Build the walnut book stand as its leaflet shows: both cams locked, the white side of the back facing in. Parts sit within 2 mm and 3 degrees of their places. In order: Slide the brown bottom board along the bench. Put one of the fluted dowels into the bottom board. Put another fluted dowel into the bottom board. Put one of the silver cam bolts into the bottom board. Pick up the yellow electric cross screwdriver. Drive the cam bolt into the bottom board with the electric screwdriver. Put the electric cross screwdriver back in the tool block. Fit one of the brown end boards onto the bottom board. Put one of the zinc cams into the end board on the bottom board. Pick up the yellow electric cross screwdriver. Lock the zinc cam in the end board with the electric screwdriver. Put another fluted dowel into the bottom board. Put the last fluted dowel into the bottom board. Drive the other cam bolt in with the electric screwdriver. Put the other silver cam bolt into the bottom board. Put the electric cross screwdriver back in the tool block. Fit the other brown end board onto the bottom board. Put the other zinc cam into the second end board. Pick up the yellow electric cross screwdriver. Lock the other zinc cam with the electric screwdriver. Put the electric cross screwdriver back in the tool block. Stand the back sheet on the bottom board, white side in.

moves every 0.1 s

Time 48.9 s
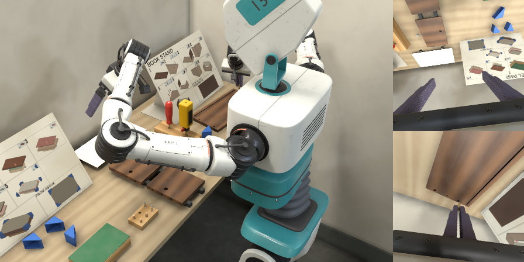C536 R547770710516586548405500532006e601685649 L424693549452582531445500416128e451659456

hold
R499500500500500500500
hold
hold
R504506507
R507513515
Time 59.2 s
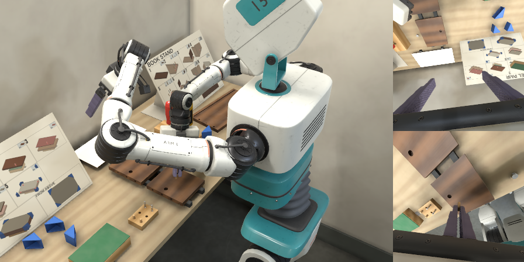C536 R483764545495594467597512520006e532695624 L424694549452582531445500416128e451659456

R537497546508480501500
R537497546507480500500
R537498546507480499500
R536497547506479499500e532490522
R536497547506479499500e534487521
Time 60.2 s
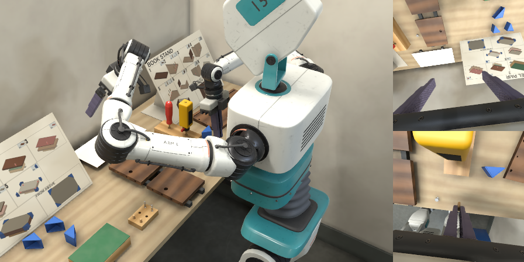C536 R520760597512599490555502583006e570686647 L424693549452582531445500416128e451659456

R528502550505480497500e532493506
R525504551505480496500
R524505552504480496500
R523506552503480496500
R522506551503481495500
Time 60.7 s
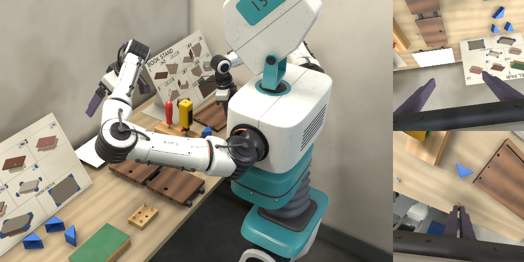C536 R533763625520598502520494598006e588685650 L424693549452582531445500416128e451659456

R521506551503481494500
R520506552503481495500
R521505552503481494500e517497500
R521505552502481494500e514497498
R520505552502481494500e513499498
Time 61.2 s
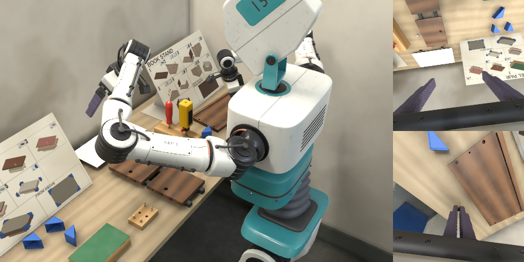C536 R544766653527595514484490598006e598684649 L424694549452582531445500416128e451659456

R521506551502481493500
R521505551501481492500
R520505551501481492500
R520505552501481492500
R521505552501482492500
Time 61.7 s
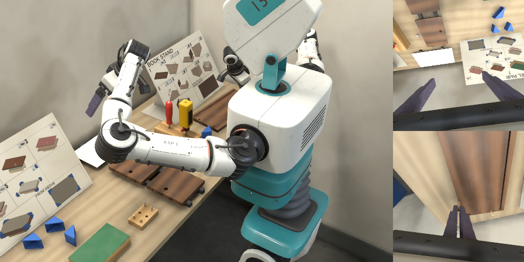C536 R555769682534590526450495586006e602685649 L424693549452582531445500416128e451659456

R520505551500482491500e500500500
R518505547500483491500e495500501
R510503530501489495500e497498501
R503501510
hold
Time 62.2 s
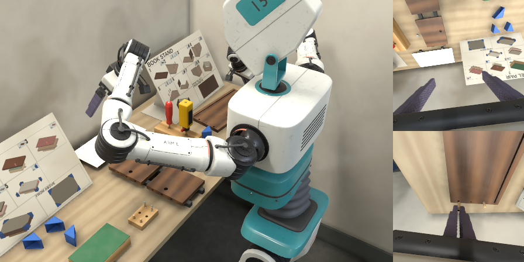C536 R562770698537587533434500575006e601685649 L424693549452582531445500416128e451659456

hold
hold
hold
R507506505
R513512510
R511514509
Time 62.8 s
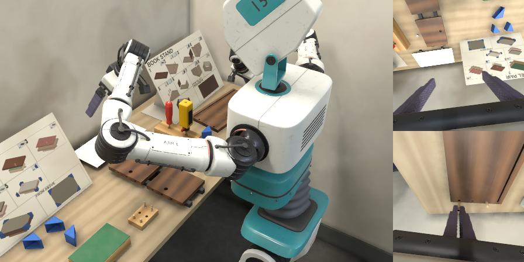C536 R565774701537587533434500575006e602686649 L424693549452582531445500416128e451659456

R506513505
R502510501
R500507500
R500506500
R500507500
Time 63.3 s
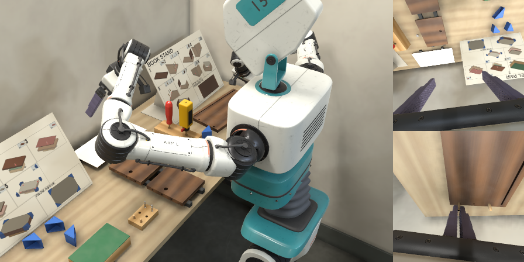C536 R566778701537587533434500575006e602687649 L424693549452582531445500416128e451659456

R499510499
R499514499
R499517499499500500500
R499519499
R500515500
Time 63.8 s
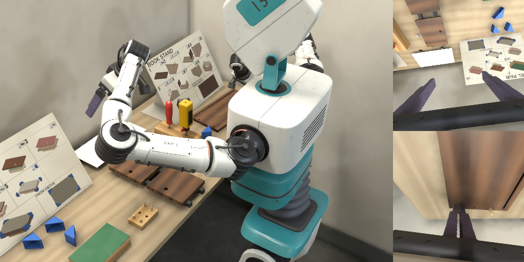C536 R566781701538586534434500575006e599689649 L424693548452582532445500416128e451659456

R500512500
R500506500
R500499500
R500498500
hold
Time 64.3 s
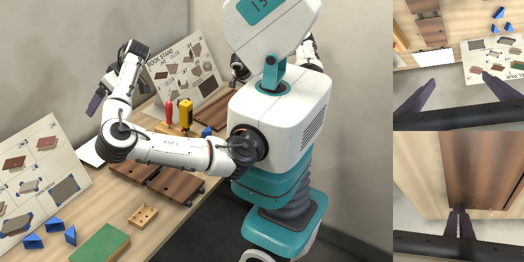C536 R566781701538587533434500575006e600689649 L424694549452582531445500416128e451659456

hold
R499498500
R499498500500500500513
R499499500
R500501499
hold
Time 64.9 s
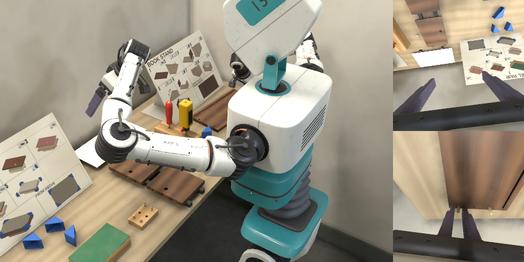C536 R566781701537587533434500575019e600689649 L424693549452582531445500416128e451659456

hold
hold
R497485498
R493471492500501500500
R486472477500506503500
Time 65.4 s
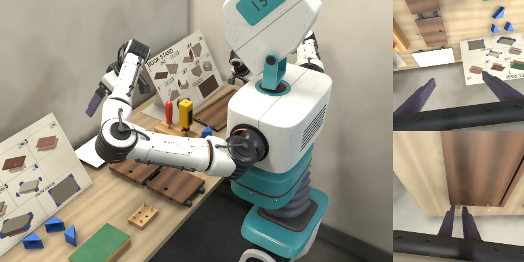C536 R564775700537587533434500575019e602687649 L424693549452582531445500416128e451659456

R481482462501513507500
R478492453501517509500
R477498449500519509500e497498501
R476501447499520509500e492497502
R475501447499520508500
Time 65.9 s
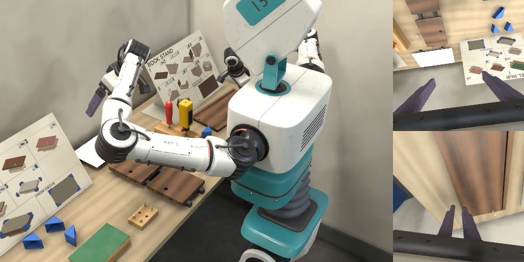C536 R553770675531592523461490591019e602685649 L424693549452582531445500416128e451659456

R476501446499520508500
R477501446498521508500
R476501446498521507500
R476500446498521507500e483500502
R476500446497521507500e481500501
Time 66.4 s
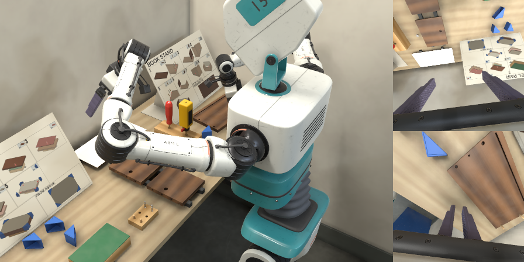C536 R540770645525596511500489599019e595686650 L424693549452582531445500416128e451659456

R476500447497521506500e479503501
R476501447497521505500e478504501
R475500448496521505500e477504500
R474498448496521504500e474504499
R473499448496521503500e469506497
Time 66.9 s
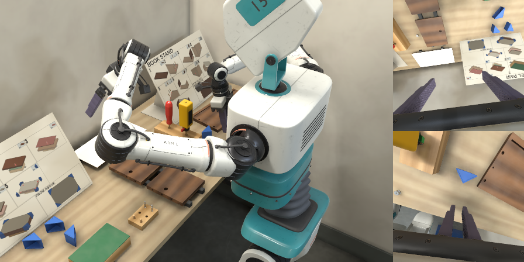C536 R527769616517598498539495592019e582688650 L424693549452582531445500416128e451659456

R471500450496521503500e469506496
R469500453495521503500e469506494
R468499454495521503500e468505492
R466499456495521503500
R465499457495521502500
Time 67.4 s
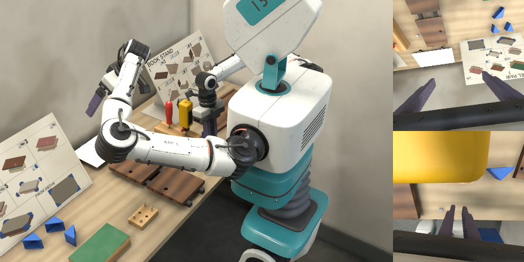C536 R510769590509598485571504570019e563691645 L424693549452582531445500416128e451659456

R464499458495520501500
R463499458494520501500
R464499458494520501500e470506483
R464499458494520501500e470505481
R463499459494520500500
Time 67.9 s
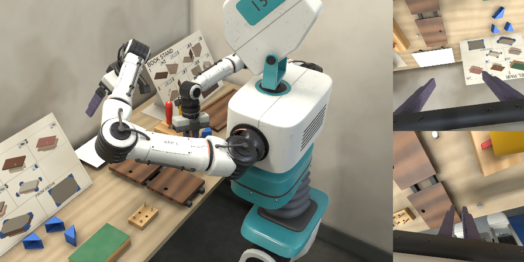C536 R491768566501596473592510537019e545695635 L424693549452582531445500416128e451659456

R463499459493520499500
R463498459492519499500
R463498459492519499500
R463499459493519498500e476506472
R463498459492519498500e476505470
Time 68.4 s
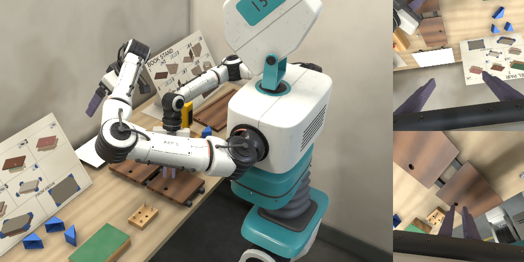C536 R471768543493592461600508500019e530700620 L424693549452582531445500416128e451659456

R463498459492519498500e479507469
R463499459491519497500e481507468
R466499462492517497500e484508468
R479499477495511498500e491505480
R492500493
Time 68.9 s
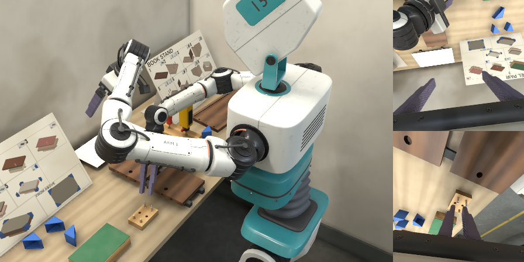C536 R454767522486587452595499470019e521704604 L424694549452582531445500416128e451659456

R498500502
hold
hold
hold
R498508498500500501500
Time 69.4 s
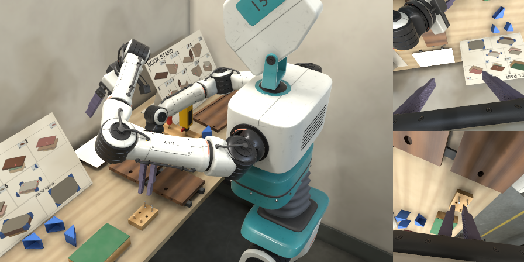C536 R454767523485586452595500469019e521704604 L424693549452582531445500416128e451659456

R497515495
R498518494
R498517495501500500500
R499515498
R500513500
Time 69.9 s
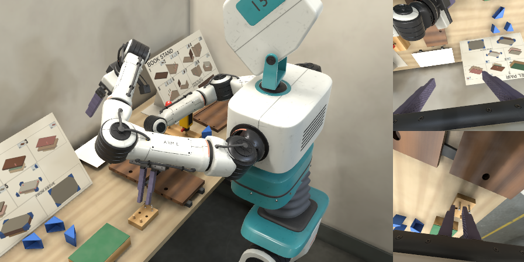C536 R453776520485587453595500469019e521708600 L424693549452582531445500416128e451659456

R500507500
R500502500
hold
R500500500500500500481
hold
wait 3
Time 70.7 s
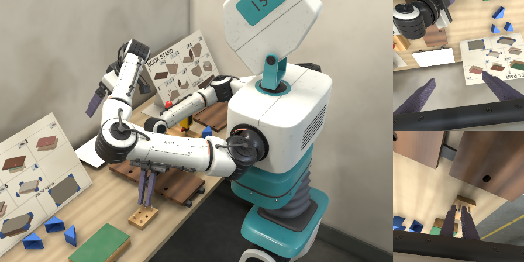C536 R453777520485587453595500470006e521709600 L424693549452582531445500416128e451659456

hold
hold
hold
hold
hold
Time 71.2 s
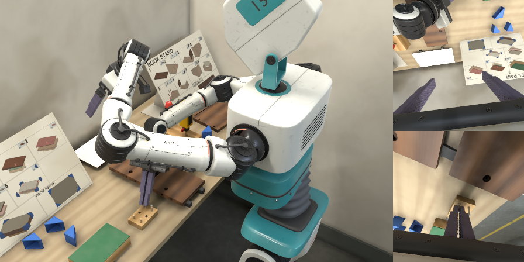C536 R453777520485587453595500470005e521709600 L424693549452582531445500416128e451659456

R500491500
R501481501500499501500
R506471507502496501500
R513469516504493502500e503478520
R522480529506488504500e509481529
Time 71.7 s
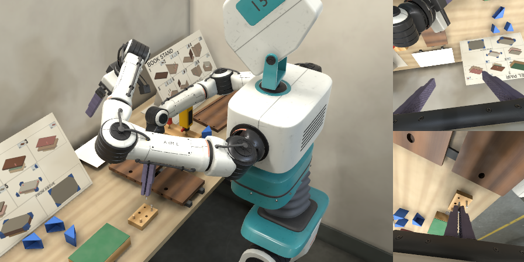C536 R455766524485588455597504475005e521703605 L424693549452582531445500416128e451659456

R531495539508482504500e516489533
R535502544510480504500e520493533
R535503545510479504500e522491532
R535504545510479503500e523491530
R535504545509479503500e524491528
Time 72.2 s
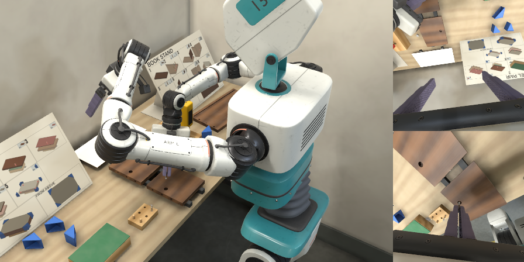C536 R473765547490593466598515512005e532697623 L424693549452582531445500416128e451659456

R535503545509478502500
R536502545509478501500
R536503544509478501500
R535503545508478501500
R535503545508478500500e531491520
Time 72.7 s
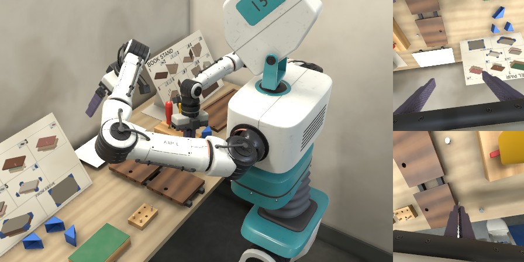C536 R492766572497598478584514552005e548693638 L424693549452582531445500416128e451659456

R535503545508478499500e530490517
R535502546508477498500e532490516
R534502546507477498500e533491514
R532502547506478498500e534492512
R531502548506478497500
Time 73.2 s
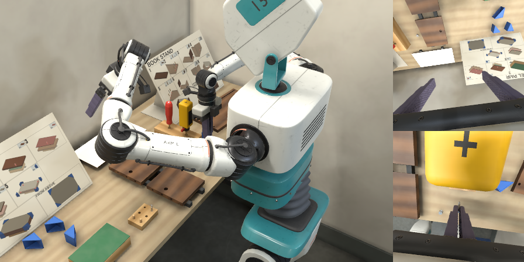C536 R510767597504600492555505583005e567688647 L424694549452582531445500416128e451659456

R529501548506478496500
R526501548506478496500
R524501549506478497500
R522501549506479496500
R521501550506479496500e522495501
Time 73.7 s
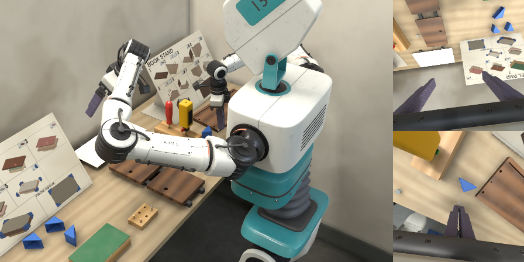C536 R524768624511599505517493598005e584686650 L424693549452582531445500416128e451659456

R520501550505479495500e521493501
R520501550504479494500
R520501550504479493500
R519501550504479493500
R519500551504479493500
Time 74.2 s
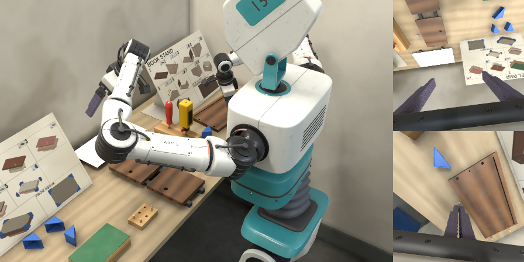C536 R534768651517597518476486596005e595684650 L424693549452582531445500416128e451659456

R520500551504479492500
R520500550504479492500
R520500550503480491500e509498500
R520500550503480491500e507497499
R519500550503480490500e506499499
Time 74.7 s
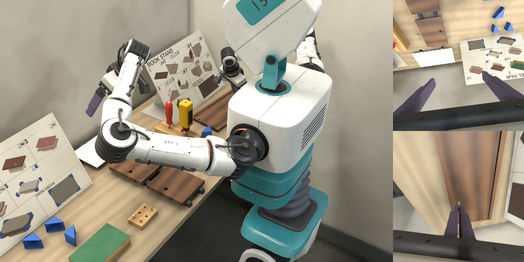C536 R545768679523592531440489579005e601684649 L424693549452582531445500416128e451659456

R519500550502480490500e504501500
R519500550502480489500e501501500
R517499546502482490500e500500500
R510500528502489494500e499500501
R503500510501496498500e500499500
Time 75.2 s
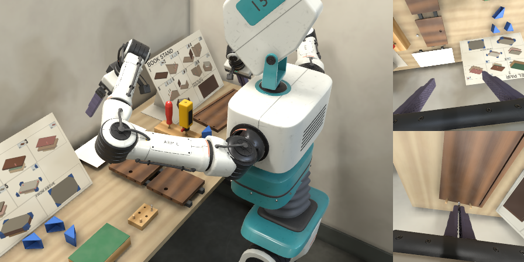C536 R554769703527587541417499556005e601684649 L424693549452582531445500416128e451659456

hold
hold
hold
hold
R505507507
R509513513
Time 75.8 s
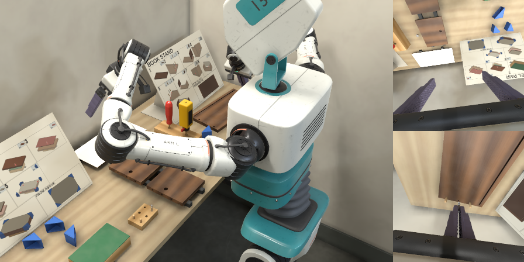C536 R555770705527587542417499555005e601684649 L424693549452582531445500416128e451659456

R508516511
R504514506500499500500
R502510503
R501506501
R500504500
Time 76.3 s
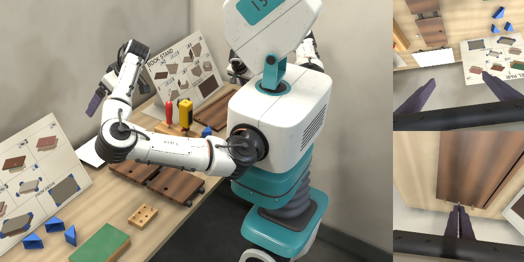C536 R557776708527587542416500555005e600686649 L424693549452582531445500416128e451659456

R499505500
hold
hold
hold
R500503500
R500502500
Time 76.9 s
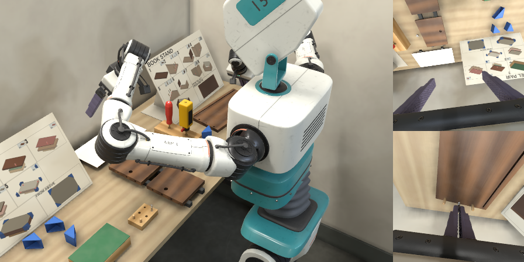C536 R557776708528586542416500555005e600687649 L424693549452582531445500416128e451659456

hold
hold
R500502501
hold
R500503501
R500505501
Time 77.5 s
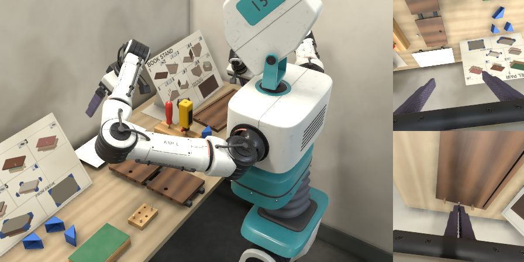C536 R557776708527587542416500555005e600687649 L424693548452582531445500416128e451659456

hold
hold
hold
R500503500
R500502500
R499501499
